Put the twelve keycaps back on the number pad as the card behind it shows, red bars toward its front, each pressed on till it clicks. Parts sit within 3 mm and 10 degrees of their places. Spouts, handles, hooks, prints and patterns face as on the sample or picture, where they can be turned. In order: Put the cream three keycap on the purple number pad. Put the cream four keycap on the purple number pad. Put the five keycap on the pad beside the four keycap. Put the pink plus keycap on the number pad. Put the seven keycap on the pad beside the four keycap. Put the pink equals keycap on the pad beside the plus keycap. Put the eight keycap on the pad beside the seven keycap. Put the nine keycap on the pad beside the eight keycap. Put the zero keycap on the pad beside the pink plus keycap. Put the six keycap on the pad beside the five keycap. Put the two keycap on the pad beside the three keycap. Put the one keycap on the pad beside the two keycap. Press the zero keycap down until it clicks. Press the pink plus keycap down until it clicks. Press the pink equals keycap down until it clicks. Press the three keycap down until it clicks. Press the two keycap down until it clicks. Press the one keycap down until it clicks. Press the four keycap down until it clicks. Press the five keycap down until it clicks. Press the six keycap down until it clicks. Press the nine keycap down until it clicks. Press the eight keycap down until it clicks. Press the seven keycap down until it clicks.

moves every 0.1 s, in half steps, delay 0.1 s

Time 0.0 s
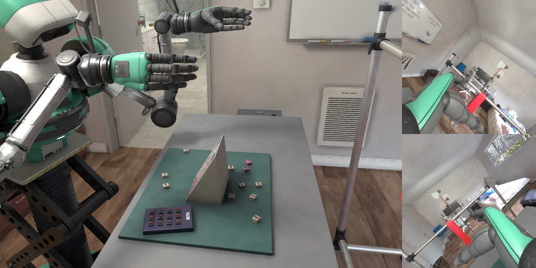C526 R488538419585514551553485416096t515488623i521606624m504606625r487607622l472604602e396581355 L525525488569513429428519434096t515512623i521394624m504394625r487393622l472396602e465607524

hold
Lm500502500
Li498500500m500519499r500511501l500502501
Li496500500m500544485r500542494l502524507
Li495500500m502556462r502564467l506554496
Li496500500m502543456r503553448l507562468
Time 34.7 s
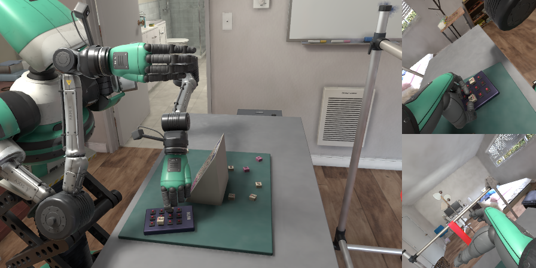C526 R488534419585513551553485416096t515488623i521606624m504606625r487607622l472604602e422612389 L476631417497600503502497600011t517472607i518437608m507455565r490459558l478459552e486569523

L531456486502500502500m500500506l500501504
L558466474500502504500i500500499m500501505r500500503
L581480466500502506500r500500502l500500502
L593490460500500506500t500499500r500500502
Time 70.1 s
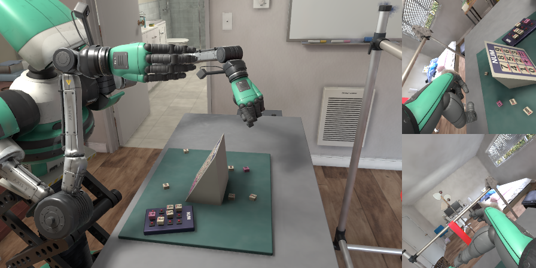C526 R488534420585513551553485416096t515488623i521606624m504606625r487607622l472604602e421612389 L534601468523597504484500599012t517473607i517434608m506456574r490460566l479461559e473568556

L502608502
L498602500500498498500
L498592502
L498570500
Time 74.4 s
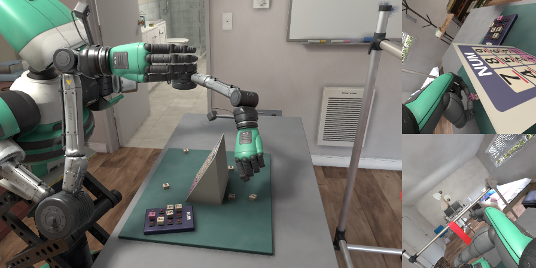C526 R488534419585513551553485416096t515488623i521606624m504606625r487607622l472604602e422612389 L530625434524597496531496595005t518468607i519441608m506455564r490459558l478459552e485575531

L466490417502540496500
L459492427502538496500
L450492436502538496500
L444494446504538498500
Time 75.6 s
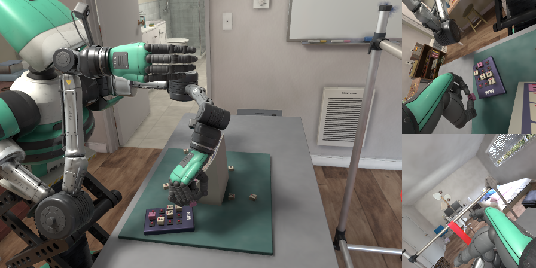C526 R488535419585513551553485416096t515488623i521606624m504606625r487607622l472604602e422612389 L488622404521596481592487537005t518468607i519441608m506455564r490459558l478459552e485576500

L400506495502538498500
L408512495502534496500
L428520497500528498500
L454530499500518500500
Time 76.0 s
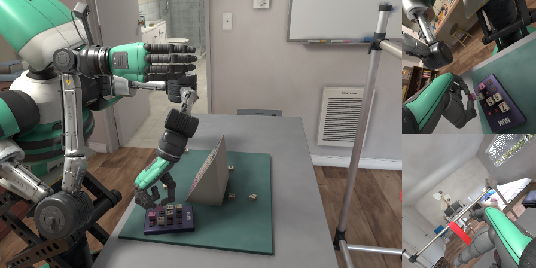C526 R487534419585513551553485416096t515488623i521606624m504606625r487607622l472604602e422612389 L468624403518596477598484512005t518468607i519441608m506455564r490459558l478459552e484576497

L478532498500508500500
L492526499
L498514500
L500508502
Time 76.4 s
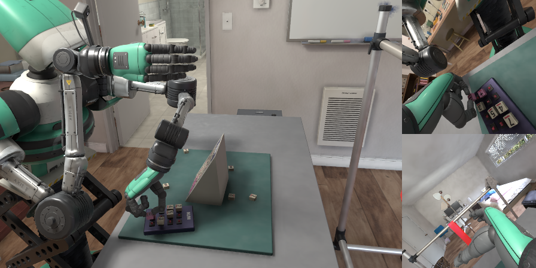C526 R488534419585513551553485416096t515488623i521606624m504606625r487607622l472604602e422612389 L464630403517595476599484506005t518468607i519441608m506455564r490459558l478459552e484579495

hold
hold
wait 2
L500502498502498498500
L500508498504494496500e500490494
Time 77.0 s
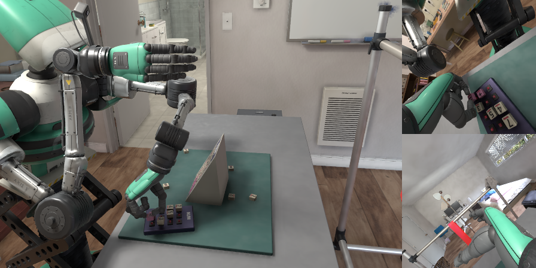C526 R488534419585513551553485416096t515488623i521606624m504606625r487607622l472604602e422612389 L464630403517596476599484506005t518468607i519441608m506455564r490459558l478459552e484580496

L500512500
L500512500
L500508500
L500506500
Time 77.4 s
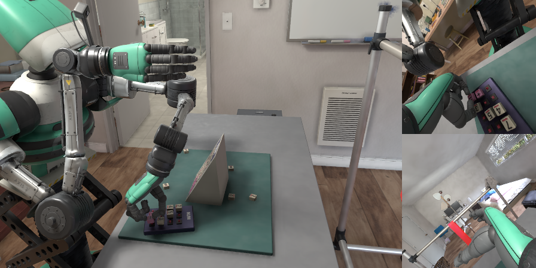C526 R488534419585513551553485416096t515488623i521606624m504606625r487607622l472604602e422612389 L464633403519596478598482508005t518468607i519441608m506455564r490459558l478459552e484579495

L500504500
hold
hold
L500500502
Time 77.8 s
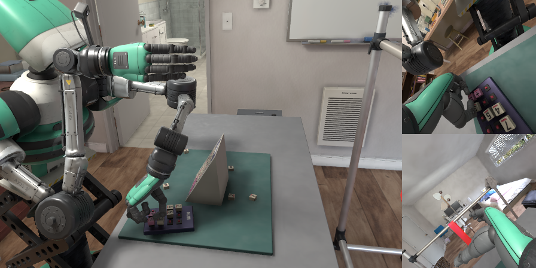C526 R488534419585513551553485416096t515488623i521606624m504606625r487607622l472604602e422612389 L464634403519596478598482508005t518468607i519441608m506455564r490459558l478459552e484580495

hold
hold
hold
Lt499498499i500502499
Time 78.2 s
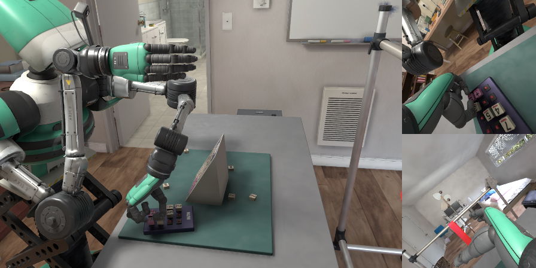C526 R488534419585513551553485416096t515488623i521606624m504606625r487607622l472604602e422612389 L464634403519596478598482508005t518468607i519441608m506455564r490459558l478459552e484580495

L500498500t499500500i500501500
L500496500t500501500i500499500
L500492500t500502500i500498500
L498486500t501503500i500497500
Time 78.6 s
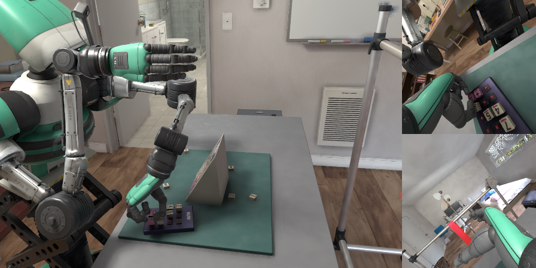C526 R488534419585513551553485416096t515488623i521606624m504606625r487607622l472604602e422612389 L464633403519596478598482508005t518469607i519441608m506455564r490459558l478459552e484580495

L498480500t500504500i499494500m500501504r500501503l500501502
L500464500m500501507r500502503l501503503
L500446498500498500500m500501507r500501506l501502504
L500426498500498502500t499500500m500500505e502466502
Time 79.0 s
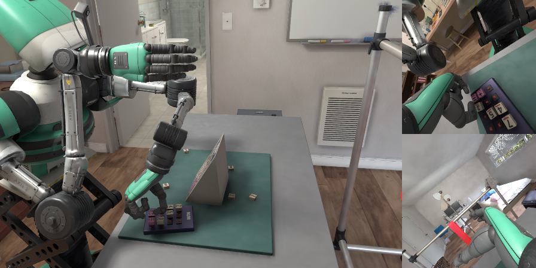C526 R488534419585513551553485416096t515488623i521606624m504606625r487607622l472604602e422612389 L464629403519596478598482508012t518473607i518435608m506456568r490460560l478460554e484578495

L500412500500496504500m500500503l500500502e500458498
L507400509500496504500t500499499m500500502r500500502l500500502e501458508
L515400521500496504500r500500502e503460518
L531418546500494506500l500500502e509472543
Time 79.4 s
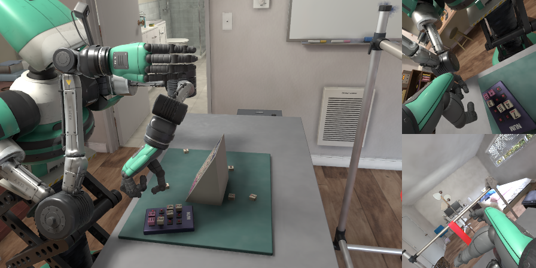C526 R488534419585513551553485416096t515488623i521606624m504606625r487607622l472604602e422612389 L464611404518596478598484511012t517473607i518434608m506457573r490460564l479461557e484570495

L545438567498494506500l500500502e512484563
L556466582500496504500e511498577
L560482588500496504500e506504581
L560494590500496504500e502510582
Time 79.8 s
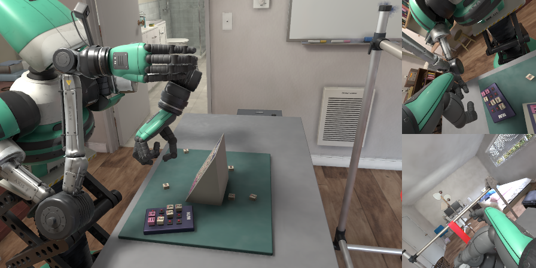C526 R488534419585513551553485417096t515488623i521606624m504606625r487607622l472604602e422612389 L473598416516596477598487514011t518472606i518434608m506457574r490460566l479461559e486566507

L562498591500496504500e498510578
L562502593502496504500e492510578
L562502593502496504500e489510573
L560498590500496504500e485506569
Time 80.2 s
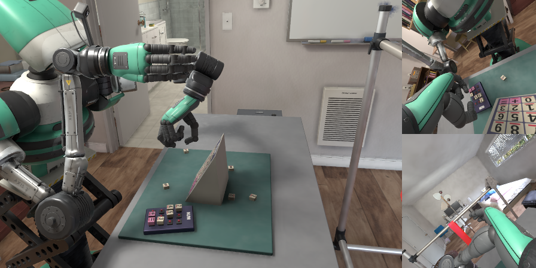C526 R488535419585513551553485417096t515488623i521606624m504606625r487607622l472604602e422613389 L486597435514596477598490518011t518472606i518434608m506457574r490460566l479461560e486569525

L560500590500496504500e486506559
L562500591500496504500e484504555
L562502591500496504500
L562508591500496504500
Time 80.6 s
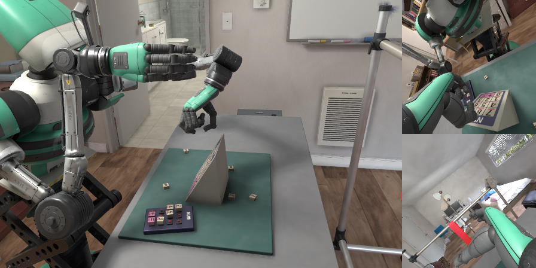C526 R487534419585513551553485417096t515488623i521606624m504606625r487607622l472604602e422613389 L499597455511597477598493520011t518472606i518434608m506457574r490460566l479461560e482570538

L560518588502494504500
L552540580502494504500
L543562567500494504500
L529586542e488520521
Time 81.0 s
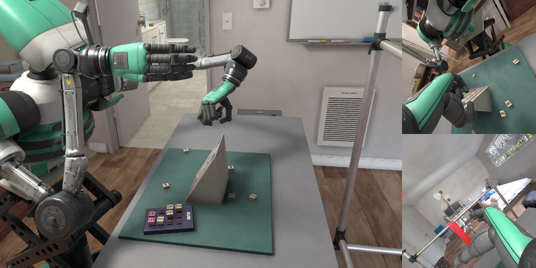C526 R487534420585513551553485417096t515488623i521606624m504606625r487607622l472604602e422612389 L511602473509597477597497524011t518472606i518434608m506457574r490460566l479461560e479573546

L515600521500496502500e491520515
L504598506500496502500
L500588502500496502500
L500568500
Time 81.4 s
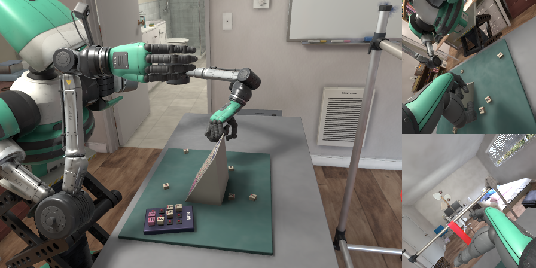C526 R488535419585513551553485416096t515488623i521606624m504606625r487607622l472604602e422613389 L515621479507597476596499527011t518472606i518434608m506457574r490460566l479461560e477577550

L498552500
L498534498
L498520498
L500510500
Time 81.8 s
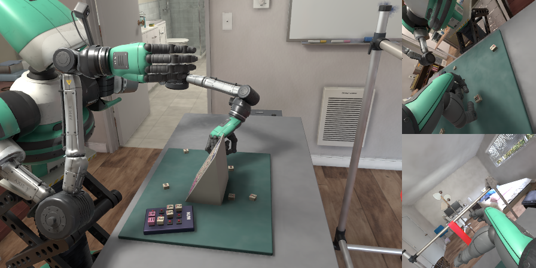C526 R488534420585513551553485416096t515488623i521606624m504606625r487607622l472604602e422612389 L515633479507597476596500528011t518472606i518434608m506457574r490460566l479461560e477581550

hold
L500500500
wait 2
L498508500
L498516500
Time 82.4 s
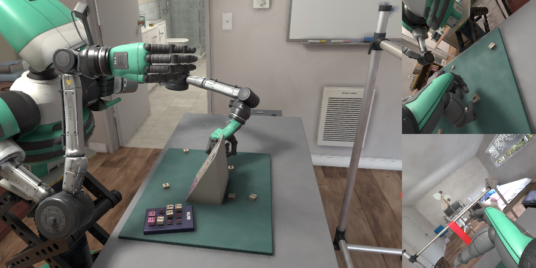C526 R488534419585513551553485416096t515488623i521606624m504606625r487607622l472604602e422612389 L515635478507597476596500528011t518472606i518434608m506457574r490460566l479461560e477582550

L500520500
L500518500
L500514500
hold
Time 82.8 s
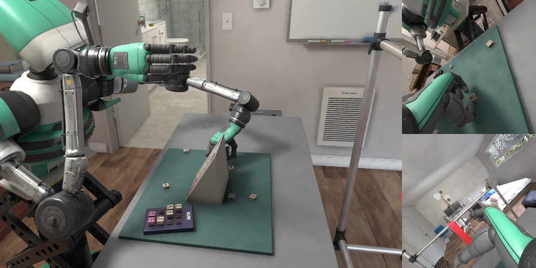C526 R488534419585513551553485416096t515488623i521606624m504606625r487607622l472604602e422612389 L515638478507597476596500528011t518472606i518434608m506457574r490460566l479461560e477583549

L500502500
hold
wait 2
Lt500495500i501505500
hold
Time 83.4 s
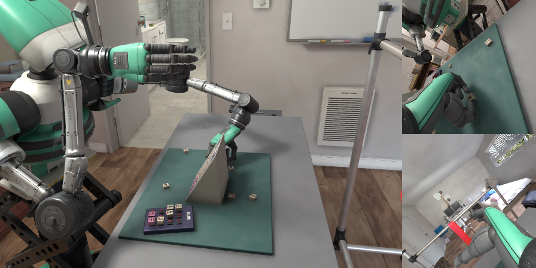C526 R488534419585513551553485416096t515488623i521606624m504606625r487607622l472604602e422612389 L515639478507597476596500528011t518472606i518434608m506457574r490460566l479461560e477584549

Li500505500
Li500505500
Li500505500
Lt500502500i500502499
Lt500499498i501503497m500500497r500500497l500500498
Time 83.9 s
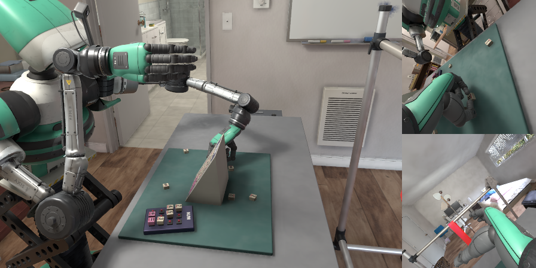C526 R488534419585513551553485416096t515488623i521606624m504606625r487607622l472604602e422612389 L515639478507597476596500528004t518468607i518440609m506457574r490460566l479461560e477584549

L500500500l501500497
L500496500t501495498i501504498m500500497r500500497
L498488500t500496499m500500497r500500497l501499497
L498476500m500500497r500500497
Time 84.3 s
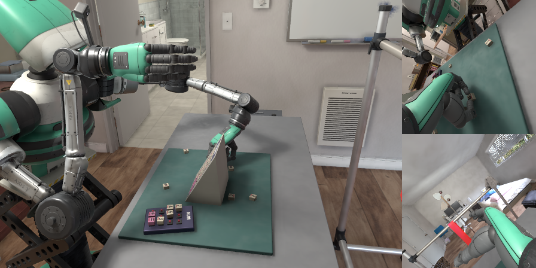C526 R488534419585513551553485416096t515488623i521606624m504606625r487607622l472604602e422612389 L515639478507597476596500528005t518468606i518440607m507457571r490460563l479461557e477584549

L500464500500496500500m500500497l500500498
L500448500500492500500t500496498m500500497r500500497l500500498e497478510
L498432500500488500500
L498414500500484498500
